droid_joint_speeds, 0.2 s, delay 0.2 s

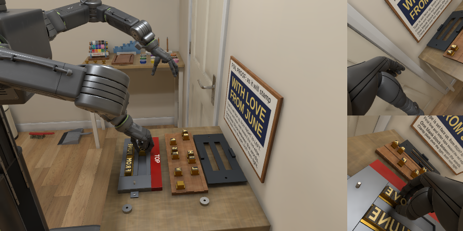R joints 83 19 -125 115 28 -76 121, 427 -34 31, 1 0 -100, 100 -3 1, 15, tips 13 25 104, 20 52 105, 5 53 105, -8 35 47, -19 35 43. L joints 113 66 -122 113 70 -45 42, 529 264 213, 0 0 -100, -97 26 0, 81, tips 13 10 103, 18 -89 104, 3 -90 105, -11 -90 102, -24 -88 86. Torso joints 856. Base. Camera 462 -766 555, 9 88 -47, 99 -11 0

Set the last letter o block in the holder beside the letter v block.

[0.00, 0.00, 0.00, 0.00, 0.00, 0.00, 0.00, 0.76, -0.001, -0.006, 0.002, 0.001, 0.005, 0.001, 0.001, 0.009, 0.001, 0.000, 0.000, 0.000, 0.000, 0.000, 0.000, 0.00, 0.00, 0.00, 0.00, 0.00, 0.00, 0.00, 0.00, 0.000, 0.000, 0.000, 0.000, 0.000, 0.000, 0.000, 0.000, 0.000, 0.000, 0.000, 0.000, 0.000, 0.000, 0.000, 0.000, 0.000, 0.000, 0.00]
